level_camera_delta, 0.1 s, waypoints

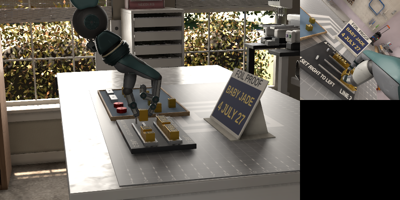R -19 271 1109, 0 100 0, 98 0 19, 7, tips 15 30 124, 16 60 125, 7 45 63. Base. Camera 348, 0 22 98, 100 2 0

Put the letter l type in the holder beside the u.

R501528501500500499493t501512497i502487496m500500500 B499500500
